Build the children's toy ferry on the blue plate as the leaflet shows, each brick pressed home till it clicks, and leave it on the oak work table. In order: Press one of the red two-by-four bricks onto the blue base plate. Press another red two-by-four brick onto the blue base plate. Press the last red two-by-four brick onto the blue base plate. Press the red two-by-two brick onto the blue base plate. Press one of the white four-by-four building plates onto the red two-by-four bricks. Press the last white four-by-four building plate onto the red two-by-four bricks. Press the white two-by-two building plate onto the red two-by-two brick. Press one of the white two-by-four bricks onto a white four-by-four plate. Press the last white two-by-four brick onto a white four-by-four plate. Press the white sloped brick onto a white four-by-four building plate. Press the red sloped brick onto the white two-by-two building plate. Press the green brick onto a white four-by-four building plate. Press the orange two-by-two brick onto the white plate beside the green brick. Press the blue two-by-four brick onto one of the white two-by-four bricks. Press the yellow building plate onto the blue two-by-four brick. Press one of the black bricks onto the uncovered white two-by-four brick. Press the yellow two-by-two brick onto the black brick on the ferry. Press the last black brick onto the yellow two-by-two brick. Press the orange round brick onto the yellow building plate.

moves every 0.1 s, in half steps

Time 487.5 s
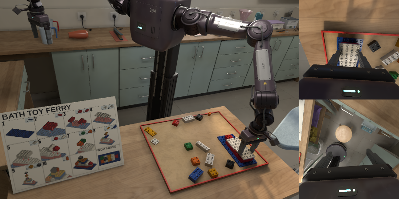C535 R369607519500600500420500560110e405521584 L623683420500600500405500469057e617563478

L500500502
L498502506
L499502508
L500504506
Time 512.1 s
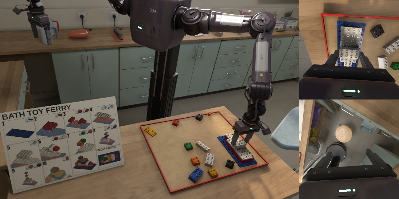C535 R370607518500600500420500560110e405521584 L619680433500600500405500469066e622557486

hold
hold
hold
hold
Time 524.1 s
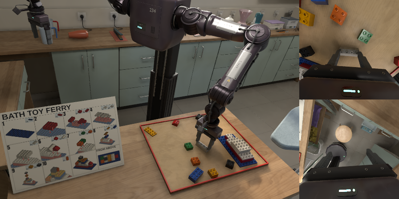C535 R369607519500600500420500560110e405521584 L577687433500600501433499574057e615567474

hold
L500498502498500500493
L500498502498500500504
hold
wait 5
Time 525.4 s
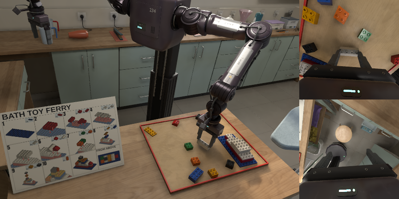C535 R369607519500600500420500560110e405521584 L579682433500600500428500570056e617564477

L567448516500444500500e527466550
L584454520500430500500
L592464522500424500500
L594472520502424500500
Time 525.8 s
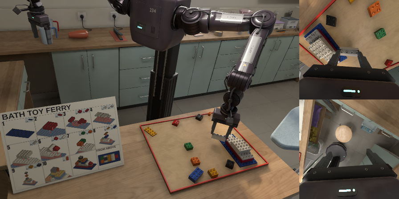C535 R369607519500600500420500560110e405521584 L597672437500600500404500527056e622555489

L587484518502426500500
L579494517500432500500
L563502514500448498500
L543508511500466498500e505506510
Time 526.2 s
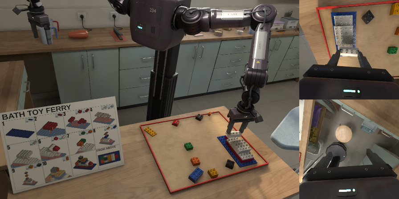C535 R369607519500600500420500560110e405521584 L613670440500600500402500481056e624552495

L520510507498482500500
L506506504
hold
hold
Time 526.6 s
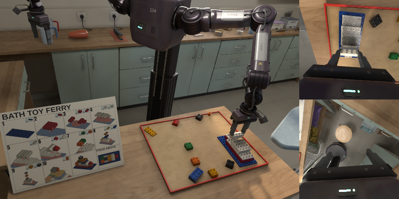C535 R369607519500600500420500560110e405521584 L617672441500600500405500469056e625553496

hold
hold
L500512502
L500524502
L500524502
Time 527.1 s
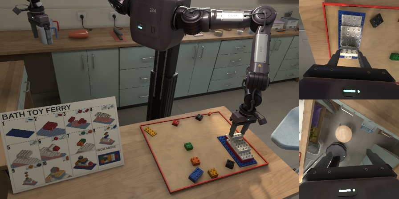C535 R369607519500600500420500560110e405521584 L617675441500600500405500470056e624554495

L500518502
L500510500
L502504498
L502504500
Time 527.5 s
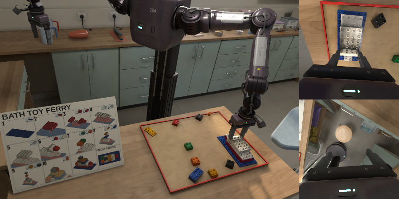C535 R369607519500600500420500560110e405521584 L617678440500600500405500470056e624555493

L500506502
L500512502498500498500
L500520502496500498500
L500528502
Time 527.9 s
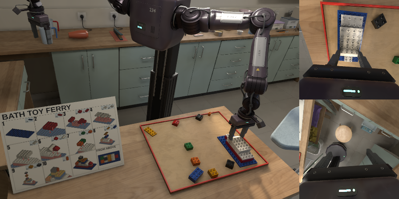C535 R369607519500600500420500560110e405521584 L617679440501600498405500469056e624555492

L500532502
L498528504
L499528508
hold
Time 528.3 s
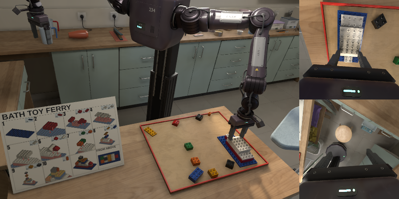C535 R368608520500600500420501560110e405521584 L617680440501600496405500469056e624555492

hold
hold
L498512504506500502515
L500500502508500503510
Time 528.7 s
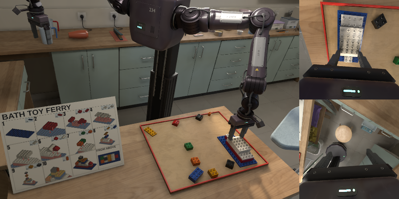C535 R369608519500600500420500560110e405521584 L617680440501600497405500469056e624555492

L500498502
hold
hold
L498498504
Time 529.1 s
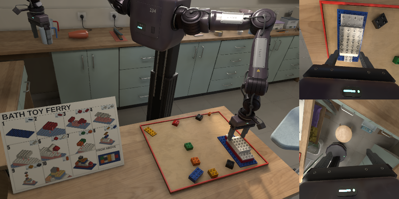C535 R369607519500600500420500560110e405521584 L617680440500600500405500469066e623555491

hold
L500498502
hold
hold
hold
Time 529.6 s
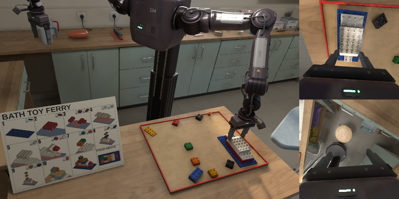C535 R369607519500600500420500560110e405521584 L617679440500600500405500469066e623555492

L500486502
L494474504
L469476518500490500500e505494518
L440484532500480500464e507500522
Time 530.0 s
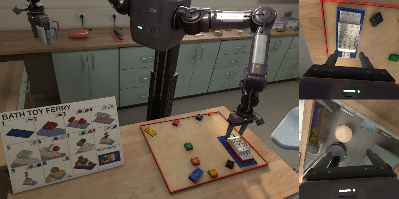C535 R369607519500600500420500560110e405521584 L614676441500600500406500466066e624554494

L417496542500472500500
L403504549500468498500
L395510551500466500500
L395512551500464500500
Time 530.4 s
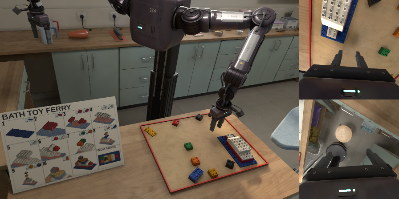C535 R369607519500600500420500560110e405521584 L594676451500600500416500445042e625555495

L395514551500464500500e492528466
L395516553500466500500e489532459
L397516553500466502500e480534447
L399516551500466500500e469540432
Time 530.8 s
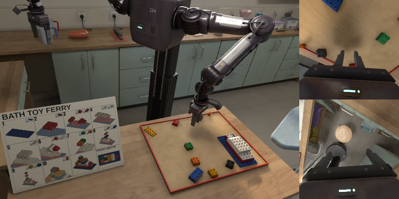C535 R369607519500600500420500560110e405521584 L568680464500600500436500423030e622561486

L403516549500466500500
L409514544500468500500
L430514537500476500500
L454508525500484502500
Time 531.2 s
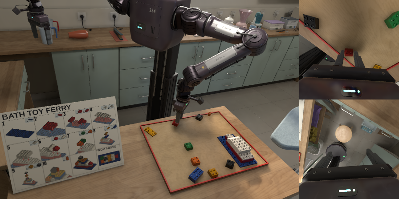C535 R369607519500600500420500560110e405521584 L550684472500600500453500412030e613571471

L479504513
L494500506500498500500
hold
hold
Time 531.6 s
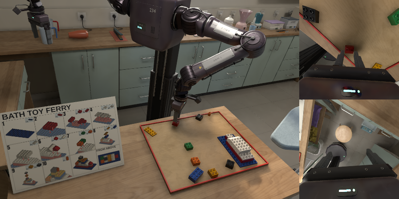C535 R369607519500600500420500560110e405521585 L548684473500600500455500410030e611572469

L502500500
hold
L502504502
L504512502
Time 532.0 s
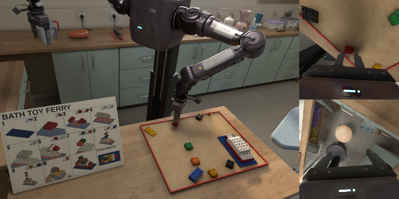C535 R369607519500600500420500560110e405521584 L548685473500600500455500411030e611572469

L504516502
L502514500
L500510500
L500504502
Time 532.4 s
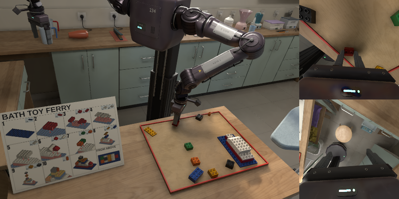C535 R369607519500600500420500560110e405521584 L549687472500600500455500411030e610573468

hold
L500498504500500500489
hold
hold
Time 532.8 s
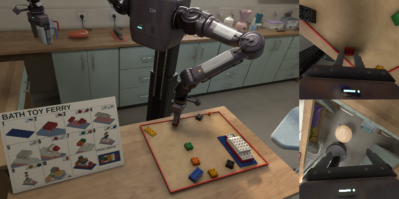C535 R369607519500600500420500560110e405521584 L548687473500600500455500411030e609573468

L502500500
hold
hold
L500500502500500500493
L500500502500500500504
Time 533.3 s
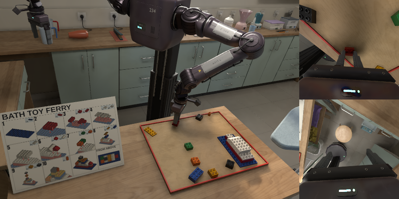C535 R369607519500600500420500560110e405521584 L548687473500600500455500410024e609573468

hold
hold
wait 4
L502488502
L506474500500502500500
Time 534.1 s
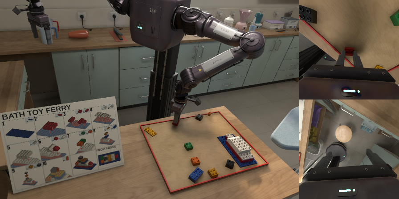C535 R369607519500600500420500560110e405521584 L549686473500600500455500411024e610573468

L531460490500510500500
L561454480500520500500
L592458470500532500500
L612466460500538502500e553448601
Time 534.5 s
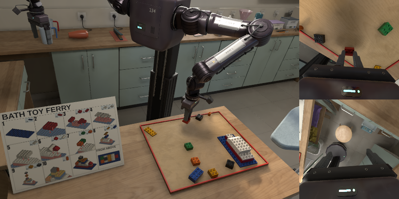C535 R369607519500600500420500560110e405521585 L564677467500600500439501421024e620564481

L621474458500540502500e538452594
L621478458498542500500e523458577
L623480456498544498500e512466557
L621484456500542498500e507476542
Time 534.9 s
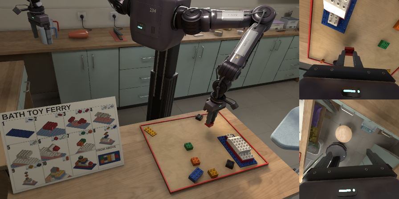C535 R369607519500600500420500560110e405521584 L591672457500600500417500444024e626554500

L617490458500540500500
L608496463500538500500
L584498470498530500500
L557502480498520498500
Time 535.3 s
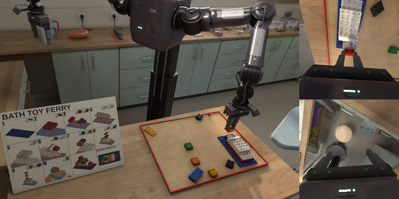C535 R369607519500600500420500560110e405521584 L611671450499600500407500464024e626550502

L528504492500510498500
L508504501
L500502502
L498500502
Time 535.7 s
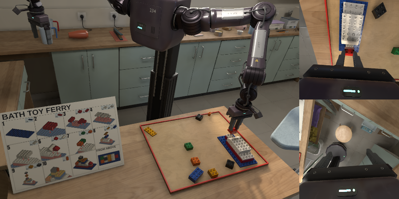C535 R369607519500600500420500560110e405521584 L614672448500600500405500468024e625550501

hold
hold
L500510502
L500522502
L500524502
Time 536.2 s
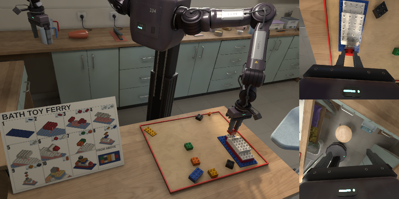C535 R369607519500600500420500560110e405521584 L614675448500600500405500468024e625551499

L500520502
L500510500
L502504500
L502504500e502510498
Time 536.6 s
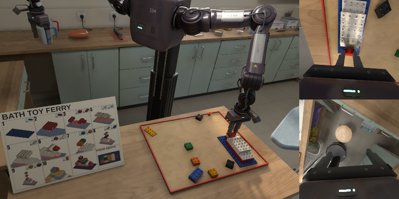C535 R369607519500600500420500560110e405521584 L615678448500600500405500468024e625553497

L500506502
L500512502498500500500
L500518502496500500500
L498520502
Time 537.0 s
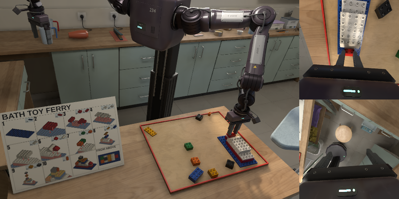C535 R369607519500600500420500560110e405521584 L615679447501600498405500469024e625554497

L500520502
L500522504
hold
L498522506
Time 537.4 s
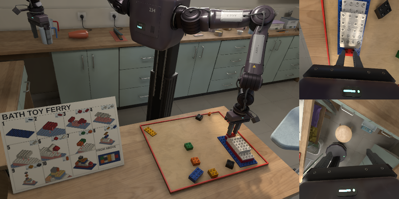C535 R369608520500600500420500560110e405521584 L615680448501600497405500468024e625554497

hold
hold
hold
L500510504504500502514
L500500502506500502510
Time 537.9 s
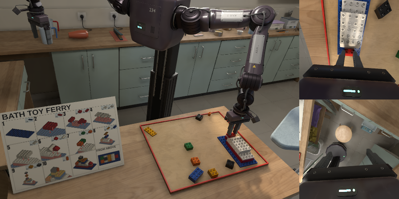C535 R369608519500600500420500560110e405521584 L615680448501600498405500468024e625554497

L500498502
L500498502502500502500
hold
hold
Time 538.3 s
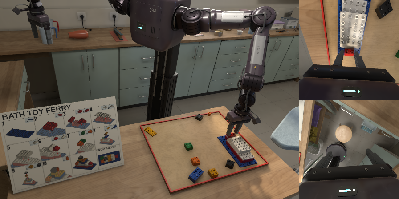C535 R369607519500600500420500560110e405521584 L615680447500600500405500468034e625554497

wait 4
L500500502
hold
hold
hold
L500486502
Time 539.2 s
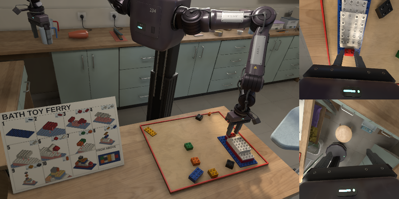C535 R369607519500600500420500560110e405521584 L615680447500600500405500468034e625554496

L494474500
L463476492
L429488483500500500496
L398502471500498500500
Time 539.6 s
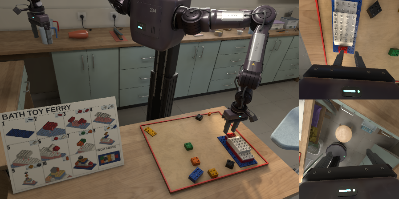C535 R369607519500600500420500560110e405521584 L607676445500600500405500468034e625554496

L381512464
L373520464500498500506
L375522464
L382522468500498500500
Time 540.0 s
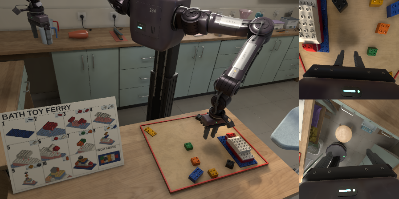C535 R369607519500600500420500560110e405521584 L583679438500600500406500467030e619563480

L394522471
L416518480
L443512486
L472506494
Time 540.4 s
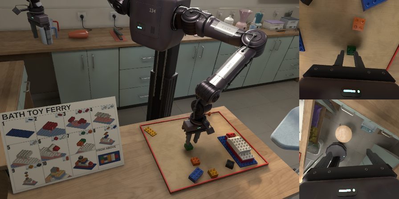C535 R369607519500600500420500560110e405521585 L561684431500600500406500466030e610572468

hold
hold
hold
L502506502
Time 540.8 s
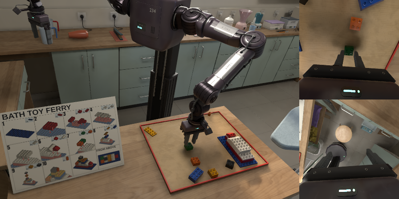C535 R369607519500600500420500560110e405521585 L560684431500600500406500466030e609572467

L502514502
L500516504
L502512504
L502504502
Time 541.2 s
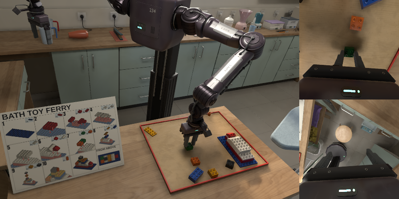C535 R369607519500600500420500560110e405521584 L560688431500600500406500466030e608573467

hold
L500500502500500500489
hold
hold
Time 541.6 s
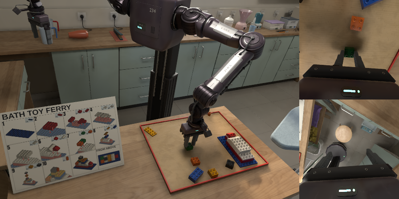C535 R369607519500600500420500560110e405521585 L560688431500600500406500466027e608573466

hold
hold
hold
L500500502500500500493
hold
L500500502500500500504
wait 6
L500488502
L504474502
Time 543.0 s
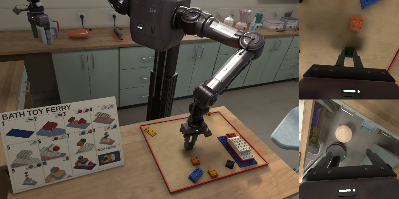C535 R369607519500600500420500560110e405521584 L560687431500600500406500466025e609573467

L528460496
L555454488
L583458480
L603464475500502500500
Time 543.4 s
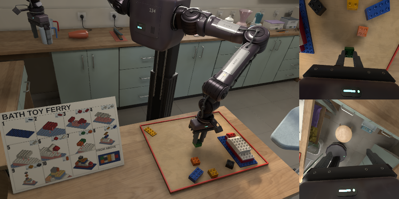C535 R369607519500600500420500560110e405521585 L571678428500600500406500466025e614568473

L610470473e526482536
L612476472500502500500e522490531
L612482472
L612484472498502498500
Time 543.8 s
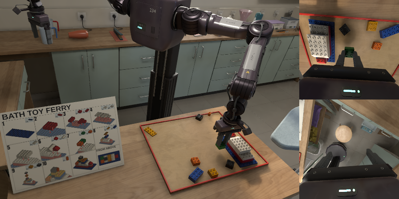C535 R369607519500600500420500560110e405521584 L593673422499600500405500468025e619564481

L609490477500502498500
L599492477500502500500
L577498483
L551502489
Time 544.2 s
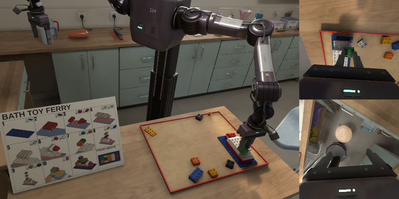C535 R369607519500600500420500560110e405521584 L617672416499600500405500469025e619563480

L526504494
L508504499
hold
L498498504
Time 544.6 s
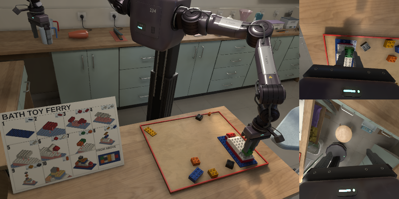C535 R369607519500600500420500560110e405521584 L621673415500600500405500469025e618564479

hold
hold
L500510504
L500522504
